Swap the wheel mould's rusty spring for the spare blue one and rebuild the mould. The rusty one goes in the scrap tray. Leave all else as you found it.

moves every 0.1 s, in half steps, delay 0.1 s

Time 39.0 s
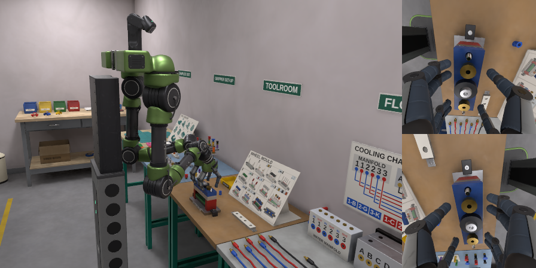C513 R515665640500600500409500458070t500456646i512542646m488543646e456631561 L504666665500600500591500542070t500544645i512457646m488457646e405631668

Ri500502500
R501504494 L495502505t500501500
R505514483 L488512514
R508528474 L484528523
R508544474 L484544523
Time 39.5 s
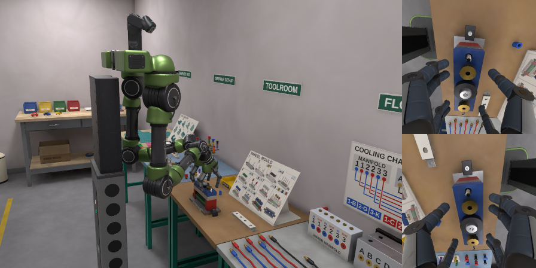C513 R515667639500600500409500458072t500454646i512544646m488544647e455630560 L503667666500600500591500542073t500545645i512456646m488456646e403630668

R505550481 L489550516
R502548489 L491548510
R501536496 L496536503
R500520498
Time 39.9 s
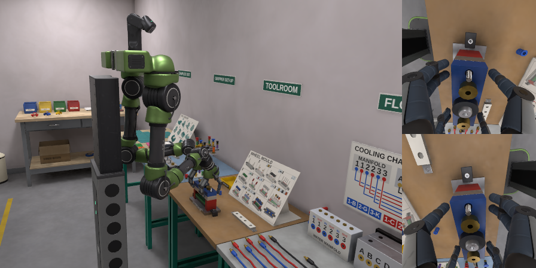C513 R516675636500600500409499458072t500454646i512544646m488544647e454630557 L502675669500600500591500542073t500545645i512456646m488456646e400630668

hold
hold
hold
Rt500504500i500496500m500496500 Lt500496500i500504500m500504500
Rt500505500i500495500m500495500 Lt500495500i500505500m500505500
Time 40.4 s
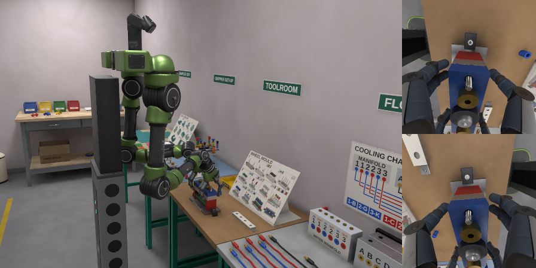C513 R517677636500600500409500458072t500454646i512544646m488544647e453630557 L502677669500600500591500542073t500545645i512456646m488456646e400630668

Rt500505500i500495500 Lt500495500i500505500m500505500
Rt500505500i500495500m500495500 Lt500495500i500505500m500505500
Rt500505500i500495500m500495500 Lt500495500i500505500m500505500
Rt500505500i500495500m500495500 Lt500495500i500505500m500505500
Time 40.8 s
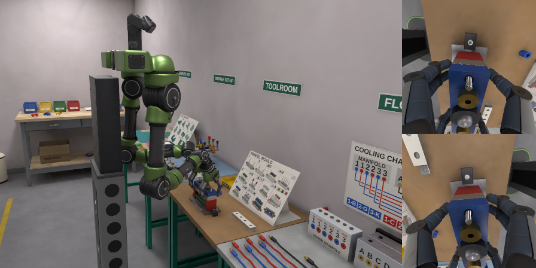C513 R517677636500600500409500458061t500461646i512538646m488539647e453630557 L502677669500600500591500542061t500539645i512462646m488462646e400630668

Rt500505500i500495500m500495500 Lt500495500i500505500m500505500
Rt500505500i500495500m500495500 Lt500495500i500505500m500505500
Rt500500499i500500501m500495500 Lt500499500i500501500m500501500
Rt500509498i500493499m500493499 Lt500490498i500507499m500507499
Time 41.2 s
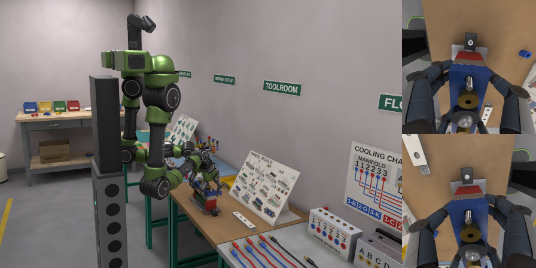C513 R516677636500600500409500458052t500465645i512534647m488534647e453630557 L502677669500600500591500542052t500534645i512465647m488465647e400630668

Rt500520495i500486497m500486497 Lt500480495i500515497m500515497
Rt500528492i500479495m500480495 Lt500473491i500521495m500521495
Rt500526492m500480495 Lt500475492
R498490498t500526492i500478495m500478495 L498490498t500474492i500522495m500522495
R498478498 L498478498
R498458498 L498458498502500500500
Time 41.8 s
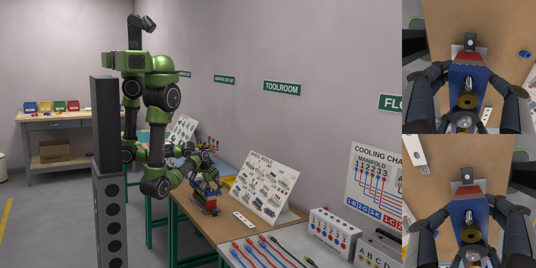C513 R517676636499600500409499458050t500467645i512534647m488534647e453630557 L502677669500600500591500542050t500533645i512466646m488466646e400630668

R498438500 L498438500
R498426498 L498426498
R496418499 L498418498
R498422498 L498422498
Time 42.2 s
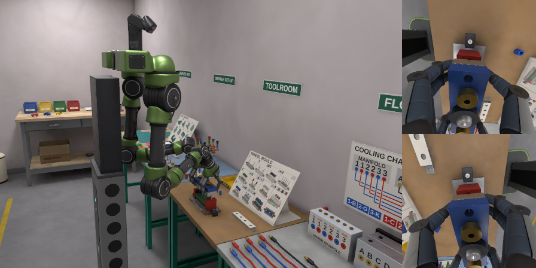C513 R517667636500600500409500458050t500467645i512534647m488534647e454630559 L502667669500600500591500542050t500533645i512466647m488466646e402630668

R498430498 L498430500
R498452500 L498452500
hold
hold
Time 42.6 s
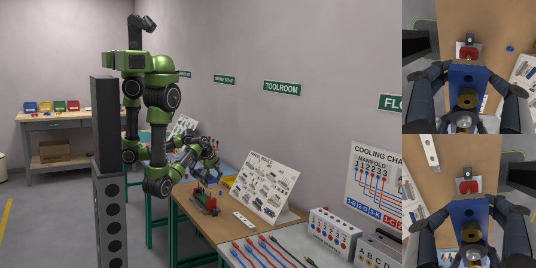C513 R517657636500600500409500458050t500467645i512534647m488534647e456631561 L502657669500600500591500542050t500533645i512466647m488466646e405631668

hold
hold
R500494488500502500500 L502494489500502500500
R502494475500506500500 L508494478500506500500
R508494450500512500500 L521494456500512500500
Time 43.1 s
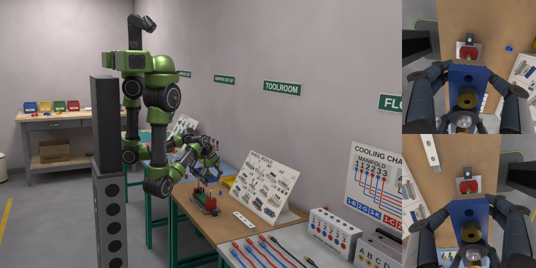C513 R517657636500600500409500458050t500467645i512534647m488534647e455631560 L502657669500600500591500542050t500533645i512466647m488466646e405631668

R510494429500516500500 L532494436500518500500
R515494408500522498500 L541494418500522500500
R517494396500524498500 L547494407500524500500
R518494391500526498500 L550492400500526500500
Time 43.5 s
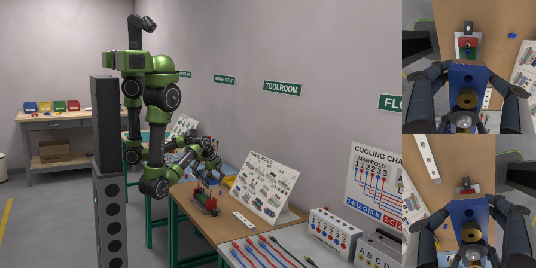C513 R519657624500600500405500468050t500467645i512534647m488534647e449629555 L508657658500600501595500532050t500533645i512466647m488466646e413631667

R518494389500528500500 L552492398500528500500
R518494391500528500500 L552492398498528498500
R518494391500528498500 L554494398498528498500
R518494393500526498500 L552494398498528498500
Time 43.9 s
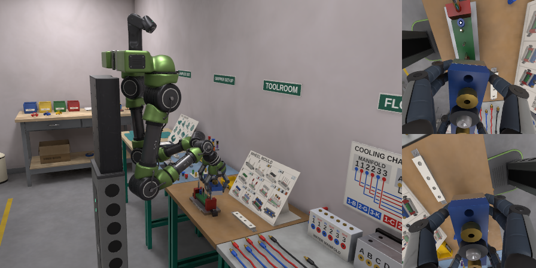C513 R523657605499600501401499484050t500467645i512534647m488534647e439627552 L517657641500600501599500516050t500533645i512466647m488466646e425630663

R517496394498526498500 L551494396500528500500
R517502398498526498500 L551502396500526500500
R516514402498526498500 L548514403500526500500
R513540421498522498500 L539540418498522498500
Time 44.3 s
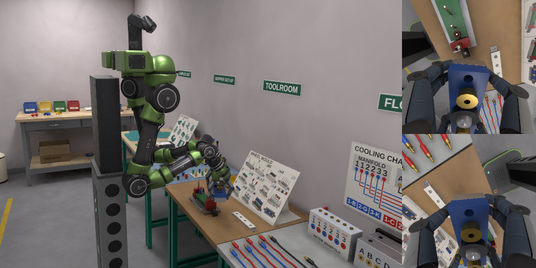C513 R527658587500600501400500499050t500467645i512534647m488534647e431626557 L527658623499600501600501501050t500533645i512466647m488466646e436627656

R508566442498516500500 L528566440498516498500
R503588467 L514588465
R500598486500504498500 L506598485
R497604496 L499602496
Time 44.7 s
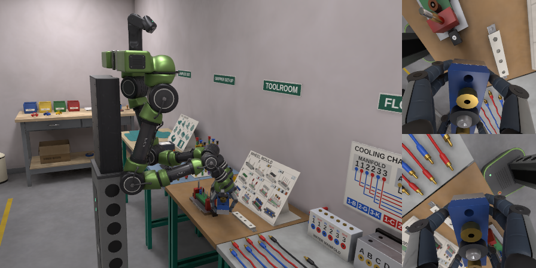C513 R529670577499600500400499508050t500467645i512534647m488534647e427625560 L532670613499600501600501492050t500533645i512466647m488466646e439626654

R496604501 L496604501
R496594503 L496594503
R496578503 L496580503
R496556503 L496556503
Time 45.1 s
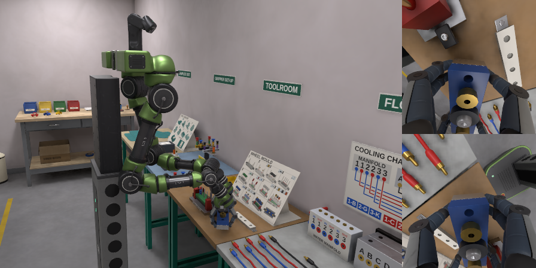C513 R529688577500600500400500508050t500467645i512534647m488534647e427625561 L532689613500600501600500492050t500533645i512466647m488466647e438626654

R496536501 L496536501
R496516501
L496502501500502500500
hold
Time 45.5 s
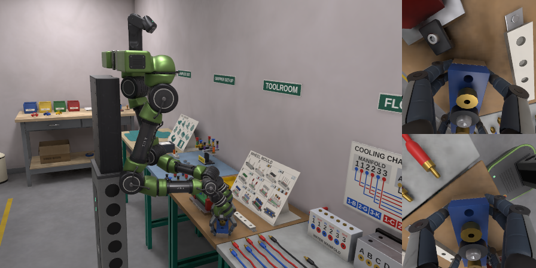C513 R529695577500600500400500508050t500467645i512534647m488534647e428625561 L532696613500600500600500492050t500533645i512466647m488466647e439626654

hold
hold
R496500501t500519496i500483496m500483496 L496500501t500481495i500517496m500517496
Rt500507499i500494499m500494499 Lt500494499i500506499m500506499
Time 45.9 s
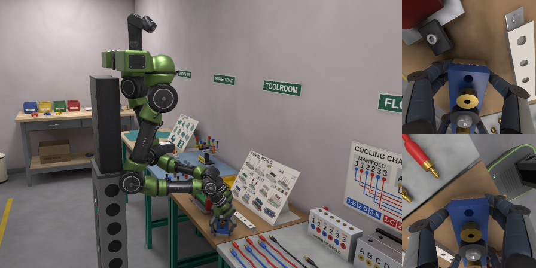C513 R529696577500600501400500508050t500466645i512534647m488534647e428625561 L532696613500600500600500491050t500533645i512466647m488466646e439626654

Rt500499500i500501500m500501500 Lt500501500i500499500m500499500
Rt500498500i500502500m500502500 Lt500502500i500498500m500498500
Rt500498500i500503500m500503500 L498500502t500502500i500497500m500497500
Rt500497500i500504500m500504500 Lt500503500i500496500m500496500
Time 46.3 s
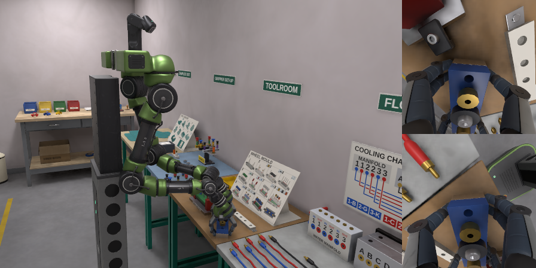C513 R529696577500600501400500508055t500463645i512536647m488536647e428625561 L532696613500600500600500491055t500536645i512463647m488464647e439626654

Rt500492500i500508500m500508500 Lt500509500i500493500m500493500
Li500495500
Rt500495500i500504500m500504500 L496498501t500505501
Lm500499500
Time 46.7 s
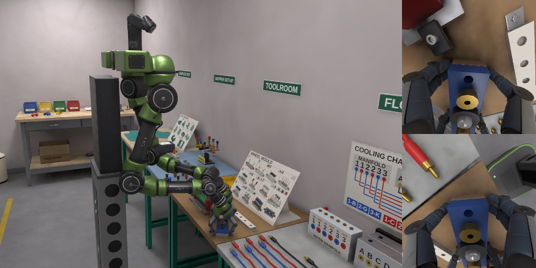C513 R529696577500600500400500508069t500456645i512543647m488543647e428625561 L532696613500600500600500491070t500544645i512458647m488457647e439626654

R498496502 L498496500i500499500
R498482500 L498482500
R498462500 L498462500
R498440500 L496440501
R498426500 L498426500
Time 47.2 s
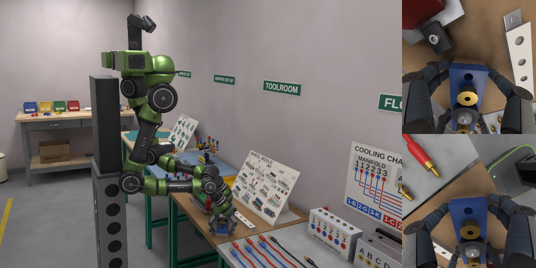C513 R529692577500600501400500508069t500456645i512542647m488543647e427625560 L532692613500600500600500491070t500544646i512457647m488457647e439626654

R496424501 L498422500
R496430501 L498430500
R496452501 L498452500
R498474500 L498474500
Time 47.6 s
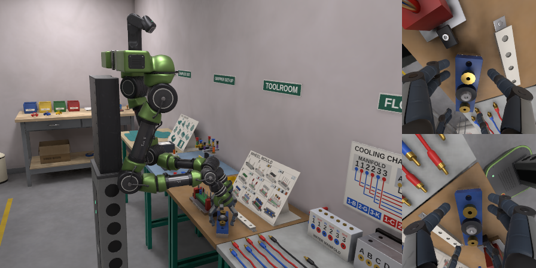C513 R529680577501600501400500508069t500456645i512542647m488543647e426624560 L532680613500600500600500491070t500544646i512457647m488457647e438627654

hold
hold
hold
L493476507500496500500t500496500i500504500m500504500
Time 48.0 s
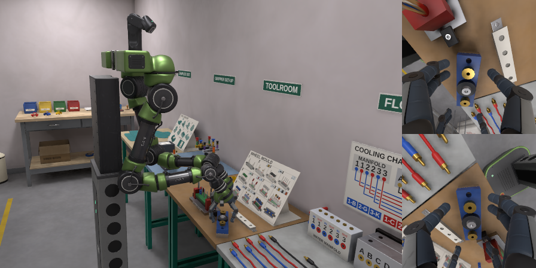C513 R529678577500600500400500508069t500456645i512542647m488543647e426624560 L532678613500600500600500491070t500544646i512457647m488457647e438626654

L487450516500492500500t500488500i500512500m500512500
L482420525500488498500i500512500m500512500
L477406534500484500500t500488500i500512500m500512500
L470404548500478500500t500488500i500512500m500512500
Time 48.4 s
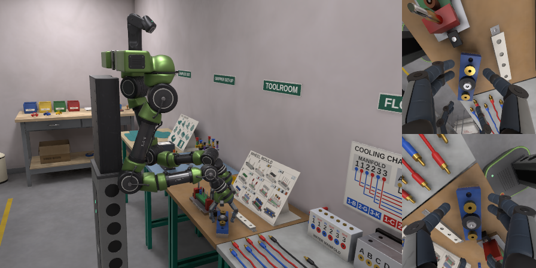C513 R529678577500600501400500508069t500456645i512542647m488543647e427624560 L530667616500600500600500497046t500532646i512469647m488469647e437627655

L462414561500472500500t500496499i500503500m500503500
L453438573500468500500t500488496i500509498m500509498
L447464580500464502500t500498500i500501500m500501500
L445484584500460502500t500490497i500508498m500508498
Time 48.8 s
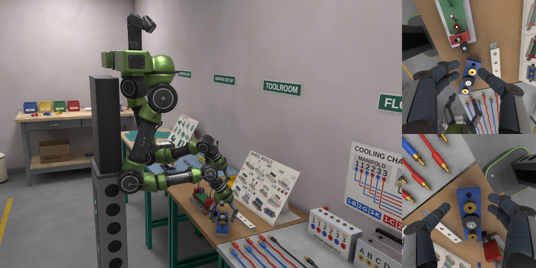C513 R529678577500600501400500508069t500456645i512542647m488543647e427624560 L523656627500600499599500515027t500521644i512477646m488477646e431629659

L445496584502460502500t500502502i500501501m500501501
L453508573502466502500t500494499i500506499m500505499
L461516557502474502500t500504502i500499501m500499501
L478514536502484500500
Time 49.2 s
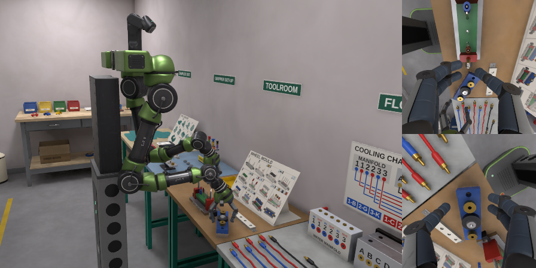C513 R529678577500600500400500508069t500456645i512542647m488543647e427624560 L515656640500600500594500535021t500518644i512481646m488480646e423630663

L489508516
L495502505
L496500501500498500500
hold
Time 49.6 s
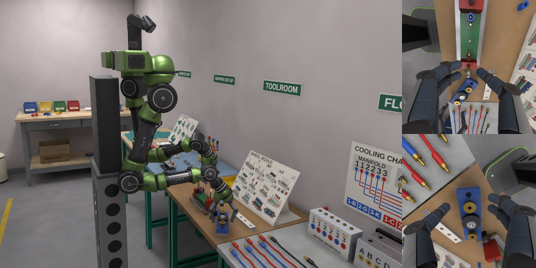C513 R529678577500600500400500508069t500456645i512542647m488543647e426624560 L514657642500600500592500538027t500522646i512479646m488479646e422630664

hold
hold
L498522500
L500546502
L500576502
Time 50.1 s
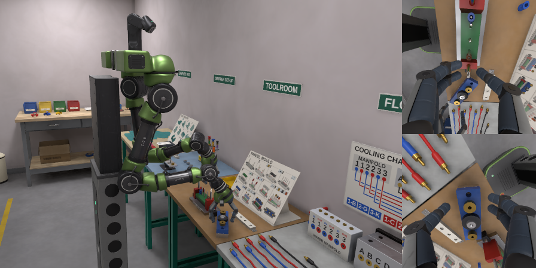C513 R529678577500600500400500508069t500456645i512542647m488543647e426624560 L514659642500600500592500539027t500522646i512479646m488479646e421631664

L500592502
L498592500
L496582501
L496562501
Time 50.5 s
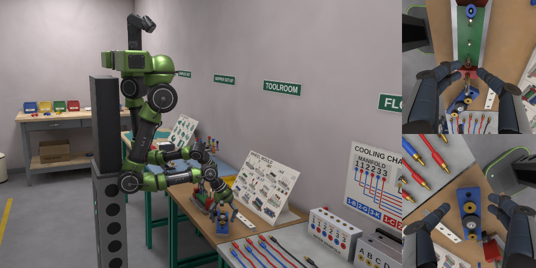C513 R529678577500600500400500508069t500456645i512542647m488543647e426624560 L514674643499600500592500539027t500522646i512479646m488479646e418631665

L496544501
L498524500
hold
L498502500
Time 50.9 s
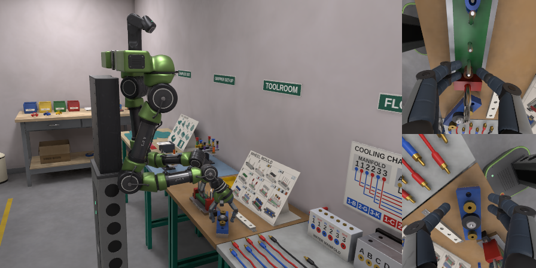C513 R529678577500600500400500508069t500456645i512542647m488543647e426624560 L514681643500600500592500539027t500522646i512479646m488479646e417631666

hold
hold
Lt500495500i500505500m500505500
hold
Lt500495500i500505500
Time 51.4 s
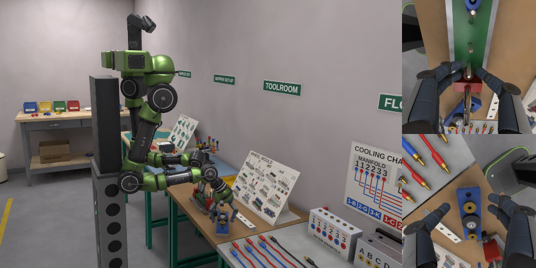C513 R529678577500600500400500508069t500456645i512542647m488543647e426624560 L514682643500600500592500539020t500519646i512482647m488482647e417631666

Li500502500
Lt500496498i500503499m500502499
Lt500498500i500502500m500503500
Lt500497499m500502499
